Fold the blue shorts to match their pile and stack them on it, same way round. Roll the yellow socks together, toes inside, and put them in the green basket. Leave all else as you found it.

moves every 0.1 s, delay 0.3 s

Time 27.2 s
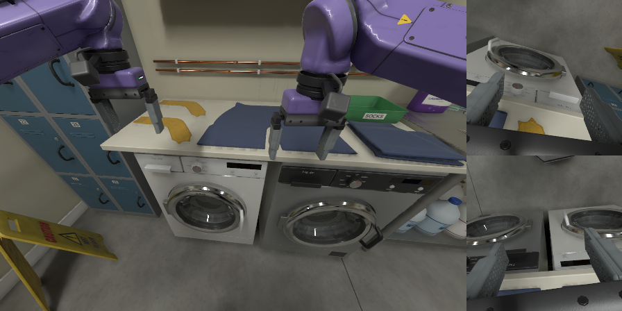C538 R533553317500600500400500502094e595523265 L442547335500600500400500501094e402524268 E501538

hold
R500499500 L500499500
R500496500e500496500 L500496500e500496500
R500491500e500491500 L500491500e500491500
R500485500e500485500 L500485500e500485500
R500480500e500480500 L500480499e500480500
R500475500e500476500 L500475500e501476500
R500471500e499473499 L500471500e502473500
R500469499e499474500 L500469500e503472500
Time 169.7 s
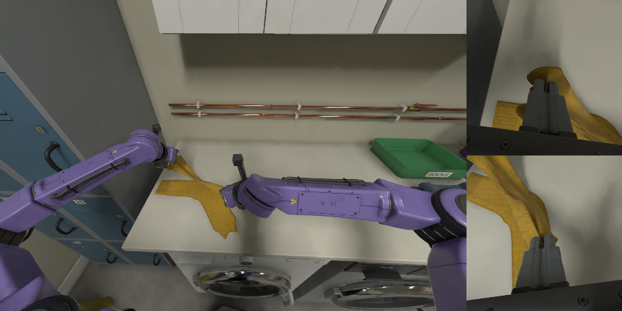C540 R494608334464571560586500551004e596566284 L438609372503579561600501494004e376579282 E511540

R504517503 L502517502
R503517502 L501517501500501500500
R501516497 L500516497
R498515493 L498515493
R496515490 L496515490
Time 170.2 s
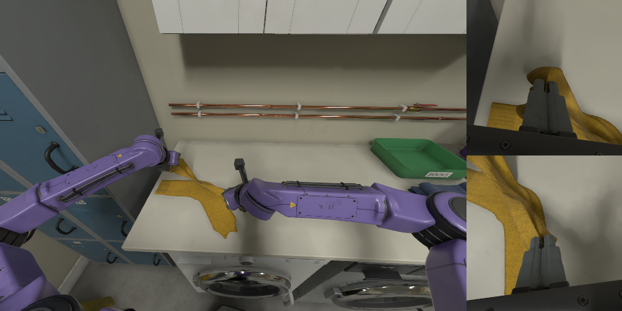C540 R495615335464571560586500551004e597569284 L439615373504579561600500493004e376581282 E511540

R495515489 L496515490
R495514489 L496515490
R495514488 L496514489
R495513487 L495512487
R494511486 L494511486
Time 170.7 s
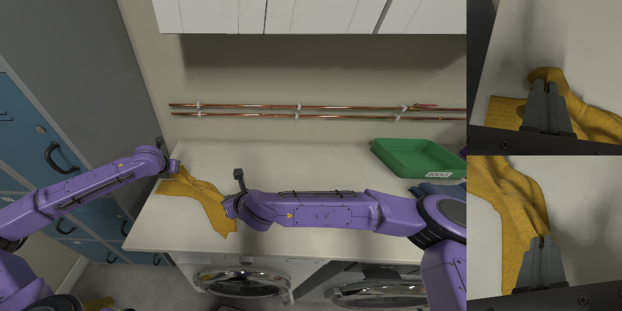C540 R494621331464571560586500551004e596572285 L438622370504579561600500493004e374581279 E511540

R494510485 L494511486
R494510485 L494511486
R495512486 L494511487
R495512487500499501500 L495511487
R496510489 L495510489
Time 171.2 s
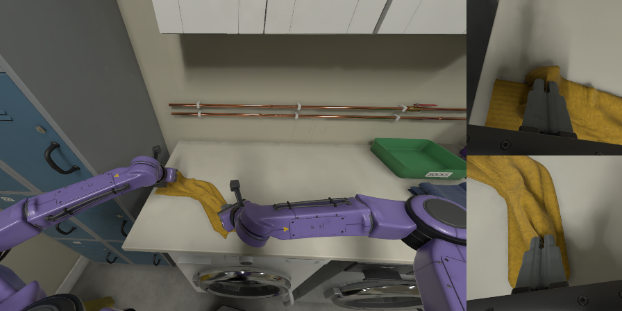C540 R491627325464571560586500551004e594574286 L435627364504579561600500493004e372579273 E511540

R497508492 L497507492
R498504495 L498504496
L499502498
hold
hold
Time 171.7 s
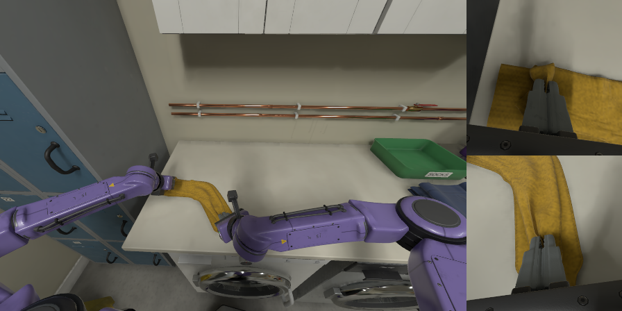C540 R489631321463571560585501552004e592576287 L433631360504579561600500493004e370578269 E511540

R500500500500500500536 L500500500500500500540
L500499500500500500540
L500500500500500500529
hold
L500500500
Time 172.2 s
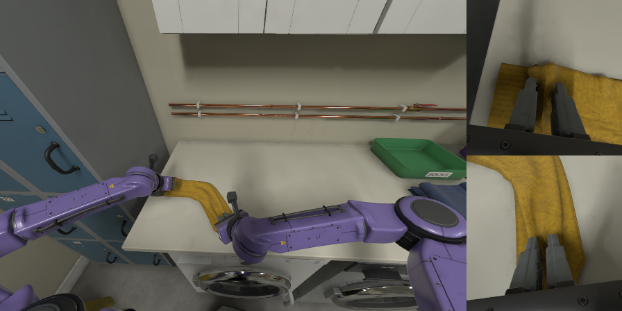C540 R489631321463571560585501552027e592576287 L433631359504579561600500493037e370578269 E511540

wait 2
R501494499 L500494500
R503487498501501499500 L499488500
R508479500502501500500 L498484499498499500500
R514476503503501501500 L498484499495499500500
R520476508504500502500 L498487499491500500500
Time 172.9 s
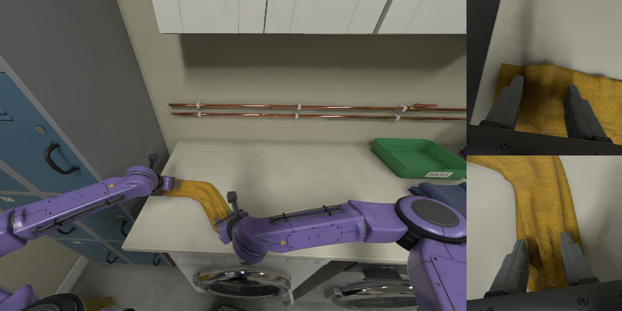C540 R489630320463571560585501552040e592576286 L433630359504579561600500493050e370578269 E511540

R524477511505500503500 L499491500489500501500
R527478513506500503500 L499494500488500501500
R527478513506500504500 L499495499488500501500
R527478513506500504500 L499495499488500501500
R527478513506500504500 L498494499488500501500e507505515
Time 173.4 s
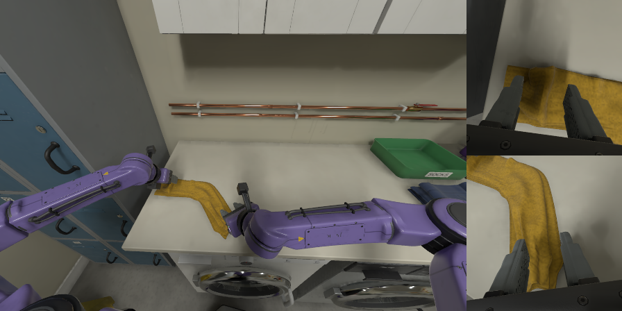C540 R497620323462566564586500551040e599571282 L432625359504585553600500494050e370578270 E511540

R527478513506500503500 L498494499488500501500e507506515
R527478513506500503500 L498494499488500501500
R526477513506500503500 L498494499488500501500
R525479512506500503500 L498494499489500501500
R522482511505500503500 L499496499490500500500
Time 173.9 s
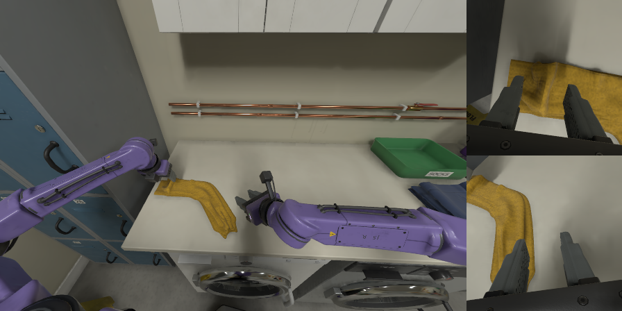C540 R510608329458557571586500551040e614570269 L431621359502594534600500493050e374579278 E511540

R517486508504500503500 L499497500493500500500
R510492505 L499498500496500500500
hold
hold
hold
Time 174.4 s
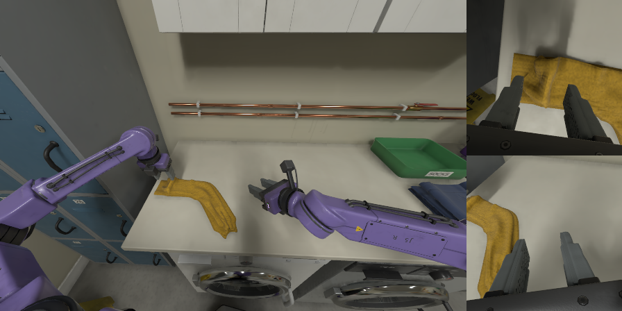C540 R519601333455550574586500552040e621571260 L431619358502598521600499493050e376579283 E511540

L501503500500500500518
L502506499
L503511499
L504514498
L504516498
L505516498
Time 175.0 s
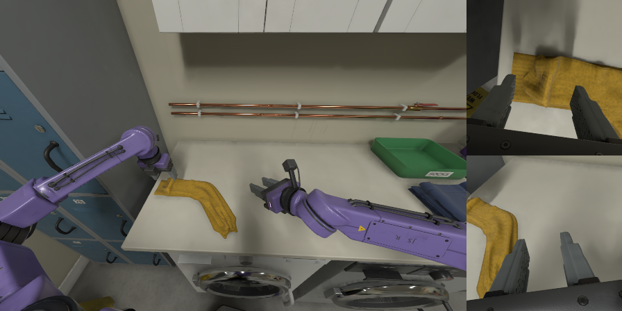C540 R519601333455550574586500551040e621571260 L431620358502598521600500493068e376580283 E511540

L504516499499500500500
L503516499
L502516499
L501516499
L500514500
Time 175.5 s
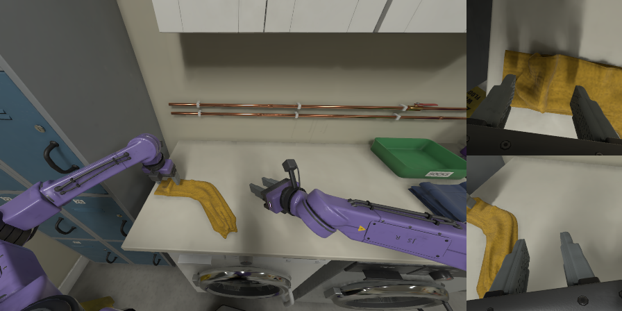C540 R519601333455550574586500551040e621571260 L433627358502598521600500493068e377581284 E511540

L500510500
L500506500
hold
hold
hold
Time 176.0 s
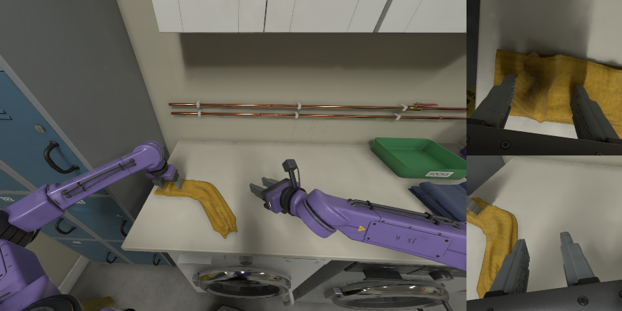C540 R519601333455550574586500551040e621571260 L433633358502598520600500493068e377582284 E511540

L500502500500500500497
L500502500500500500508
L499502500500500500497
hold
hold
L500502500500500501497
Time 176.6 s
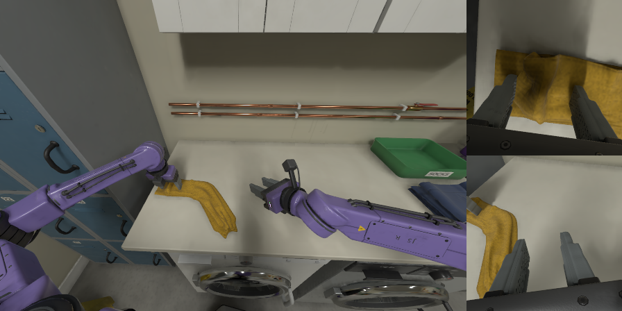C540 R519601333455550574586500551040e621571260 L433633358502598521600500493066e377582284 E511540

hold
L500502500500500500497
hold
L499502500500500500497
hold
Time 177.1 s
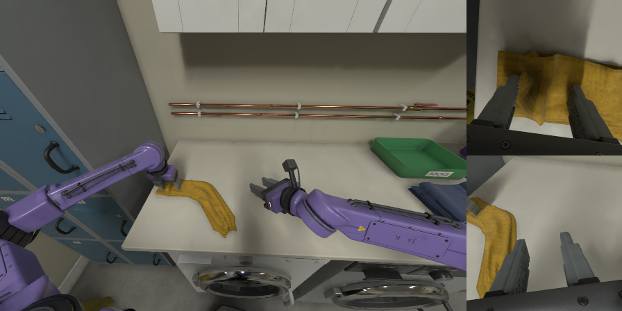C540 R519601333455550574586500551040e621571260 L433633358501598521600500493060e377582284 E511540

L500502500500500500497
hold
L500502500500500500497
hold
L500502500499500501497
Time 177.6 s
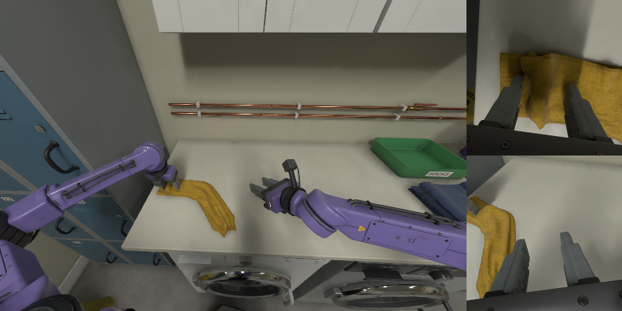C540 R519601333455550574586500551040e621571260 L433633357502598521600500493051e376582284 E511540

hold
L500502501500500500497
hold
L499502500500500500497
hold
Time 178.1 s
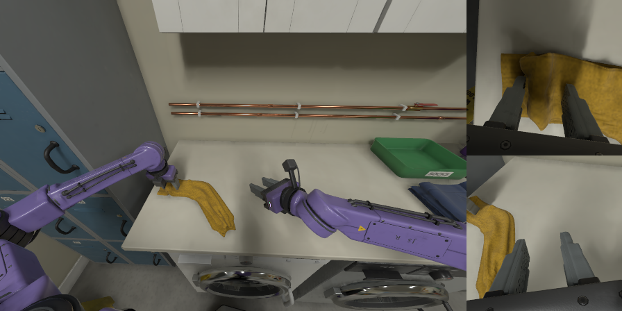C540 R519601333455550574586500551040e621571260 L433633357501598520600500493042e377582284 E511540

L499502500500500500497
hold
L499502500500500500497
hold
L500502500499500500497
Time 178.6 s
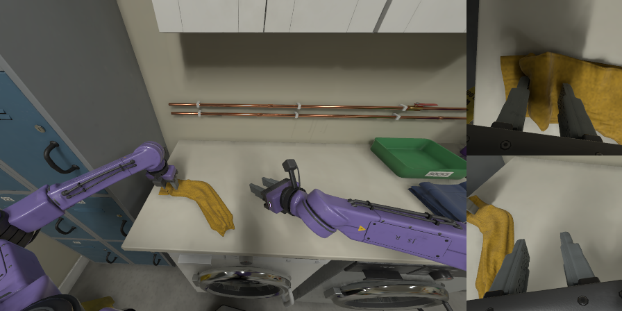C540 R519601333455550574586500551040e621571260 L433633357502598521600500493037e376582283 E511540

hold
L500502500500500500497
hold
L500502500500500501497
hold
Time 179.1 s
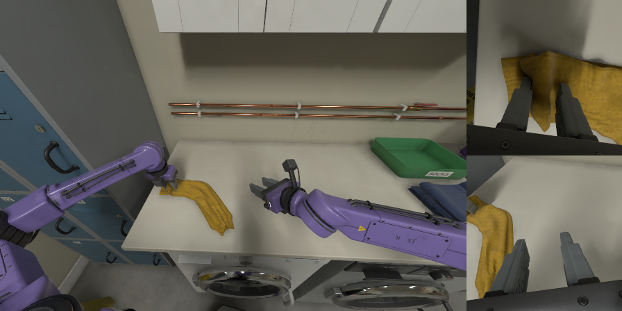C540 R519601333455550574586500551040e621571260 L433633357502598520600500493028e377582284 E511540

L500502500500500500497
hold
L499502500500500500497
hold
L499502501499500500497
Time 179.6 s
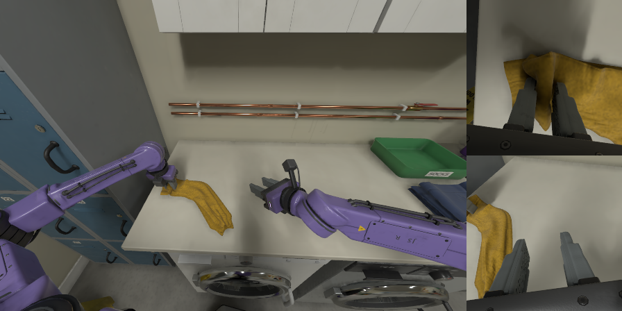C540 R519601333455550574586500551040e621571260 L433633357501598521600500493023e376582284 E511540

hold
L500502500500500500497
L500502500
L500502500500500500497
hold
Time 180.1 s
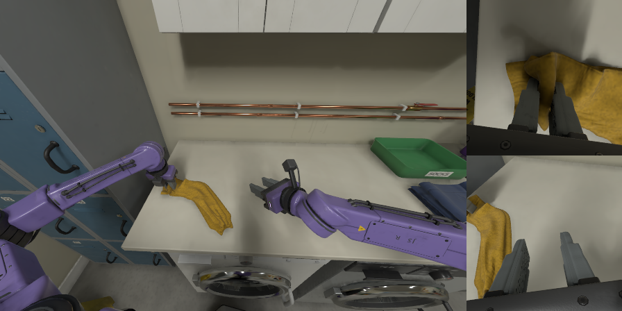C540 R519601333455550574586500551040e621571260 L433633358502598520600500493015e377582284 E511540

L500502500500500500497
hold
L500502500500500501497
hold
hold
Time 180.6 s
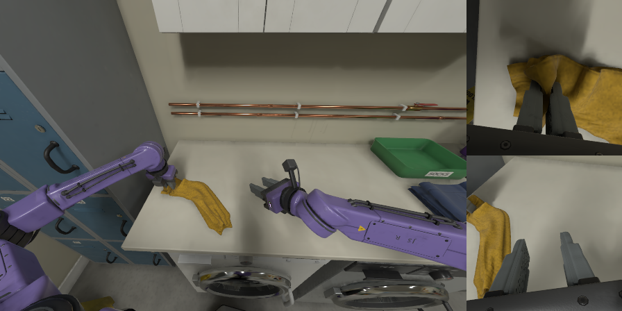C540 R519601333455550574586500551040e621571260 L433633358502598521600500493011e376582284 E511540

hold
L499502500500500500497
hold
L499502500500500500497
hold
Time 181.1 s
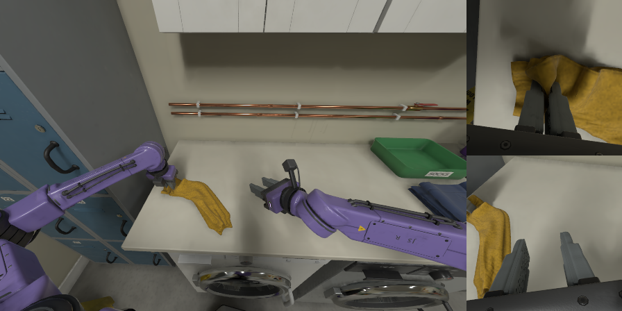C540 R519601333455550574586500551040e621571260 L433633358501598521600500493008e377582284 E511540

hold
R500498500 L500501500
R500493500e500495500 L500496500e501497500
R500486500e500488501 L500488500e500490501
R500478500e500479501 L499479500e500480500
R500472500e500473500 L499471500e500474500
R500467500e499470500 L500466500e500471500
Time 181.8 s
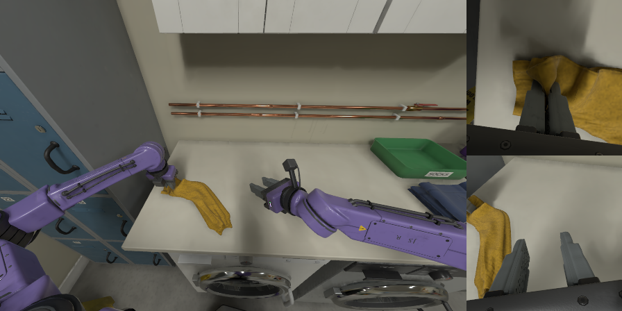C540 R519600333455550574586500551040e621572260 L433634357501598521600500493008e377583283 E511540

R500469500e500472500 L500469500e500473501
R500475500e500475500 L500475500e500475501
R500477500e500477500 L500477500e500477500
R500477500e500477500 L500477500e500477500
R500476500e500477501 L500476500e500477500
